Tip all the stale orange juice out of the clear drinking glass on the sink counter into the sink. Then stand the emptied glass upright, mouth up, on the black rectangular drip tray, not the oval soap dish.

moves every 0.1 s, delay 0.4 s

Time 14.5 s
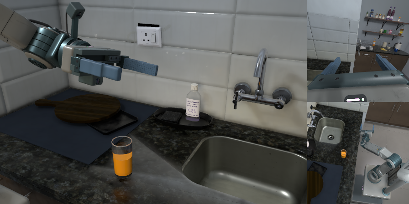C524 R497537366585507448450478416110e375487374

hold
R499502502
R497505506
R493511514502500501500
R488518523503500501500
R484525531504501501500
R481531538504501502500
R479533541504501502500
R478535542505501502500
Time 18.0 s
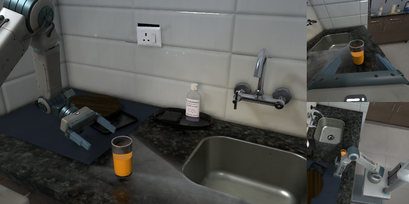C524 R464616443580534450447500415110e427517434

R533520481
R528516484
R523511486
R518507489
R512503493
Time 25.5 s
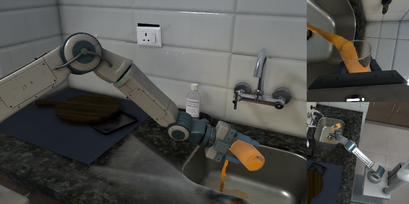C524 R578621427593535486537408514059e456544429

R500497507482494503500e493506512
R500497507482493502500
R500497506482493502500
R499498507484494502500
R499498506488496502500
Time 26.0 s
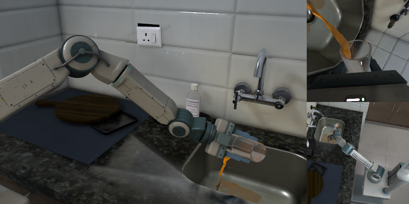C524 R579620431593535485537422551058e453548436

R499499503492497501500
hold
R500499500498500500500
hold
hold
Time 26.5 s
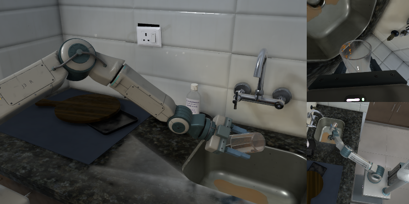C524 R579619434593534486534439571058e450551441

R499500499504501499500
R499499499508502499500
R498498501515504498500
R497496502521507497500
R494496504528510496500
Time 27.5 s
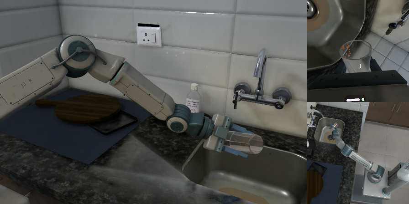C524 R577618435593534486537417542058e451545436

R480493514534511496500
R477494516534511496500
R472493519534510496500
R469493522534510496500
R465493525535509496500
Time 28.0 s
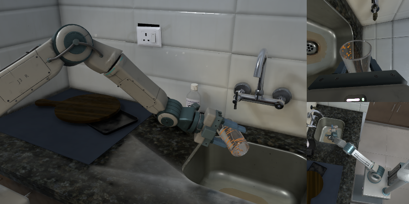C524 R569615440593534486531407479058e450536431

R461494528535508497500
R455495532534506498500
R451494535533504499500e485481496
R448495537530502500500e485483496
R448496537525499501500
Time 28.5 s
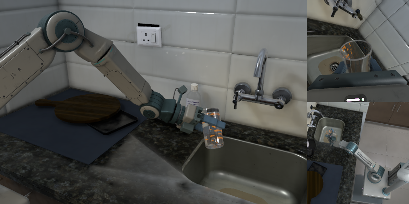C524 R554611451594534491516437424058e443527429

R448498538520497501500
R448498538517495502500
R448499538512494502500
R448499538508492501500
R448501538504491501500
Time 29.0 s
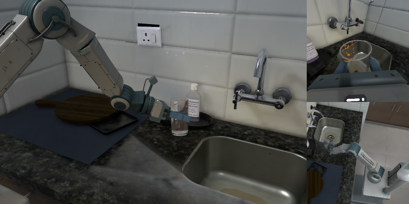C524 R528609470594534506512483402058e435518429

R448502537501491501500e484499510
R447504537500491500500e485502513
R448506537500492500500
R448510536500493500500
R451512534500494500500
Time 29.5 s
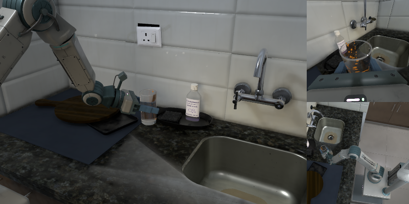C524 R501609490591534524525500403058e426515433

R457516530500496500500
R465520524500498500500
R477523516500499500500
R487523509
R494518504
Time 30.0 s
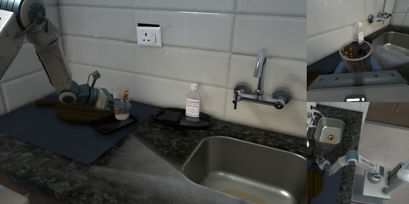C524 R473615510587534535538500407058e417520443

R498511501
R499505500
hold
hold
hold
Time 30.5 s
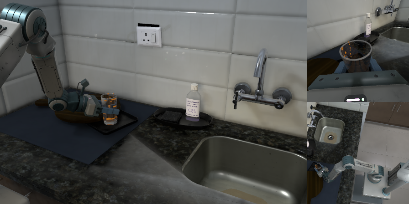C524 R466624515587534536538500408058e415528450

R500500499
R500502500e504503500
R500504500
R501504500
R500502500
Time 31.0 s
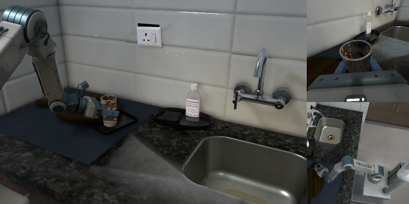C524 R466625515587534536538500408058e415528451

R500502500
R500502500
R500502499
R500500500
hold
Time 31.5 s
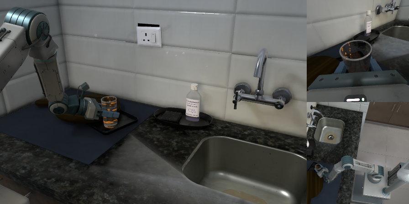C524 R466627515587534536538500408058e416530451

hold
hold
hold
hold
R500500499500500500540
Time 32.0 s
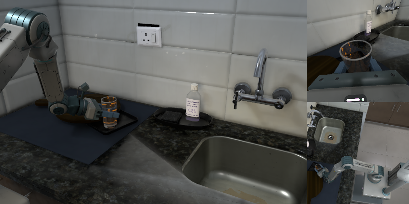C524 R466627515587534536538500408058e416530451

R500500499500500500540
R500500500500500500534
hold
R500500500
hold
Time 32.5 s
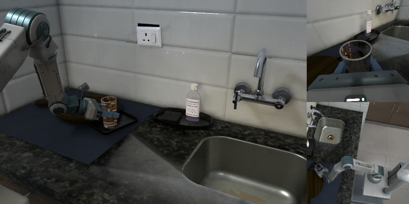C524 R466627515587534536538500408091e416530451

R498499499
R494497497
R486494494
R475490489
R466484486
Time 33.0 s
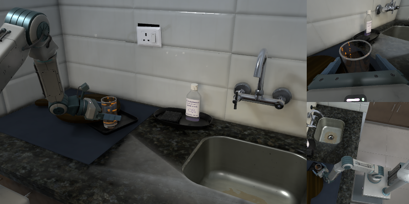C524 R466627515587534536538500408109e416530451

R462478484
R462474483
R466473484
R472475488
R481482492
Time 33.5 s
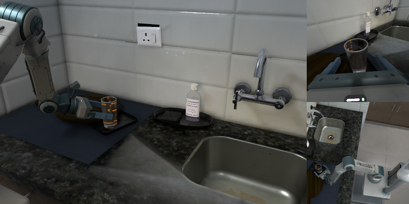C524 R453621510587534536539500408109e409522448

R489489496
R496496498
hold
hold
hold
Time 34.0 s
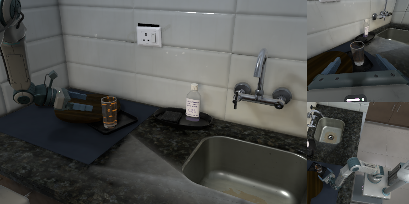C524 R440610504587534536539500408109e402513442

hold
hold
hold
hold
hold
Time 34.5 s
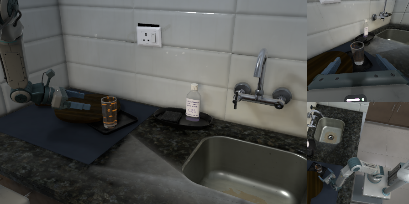C524 R440610504587534536538500408109e402513441

hold
hold
hold
hold
hold
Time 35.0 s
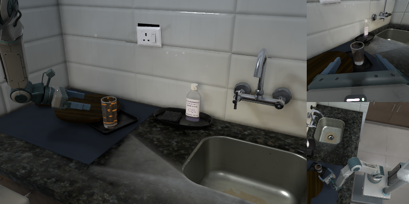C524 R440610504587534536538500408109e402513441

hold
hold
hold
hold
hold
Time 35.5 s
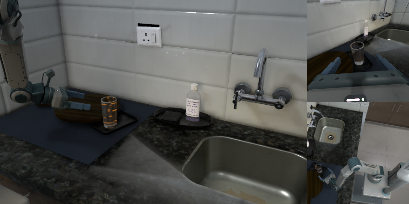C524 R440610504587534536538500408109e402513441

hold
hold
hold
hold
hold
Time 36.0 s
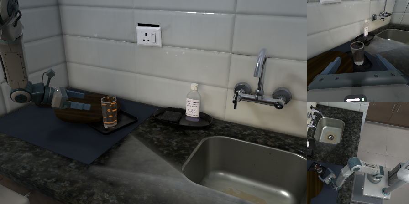C524 R440610504587534536538500408109e402513441

done
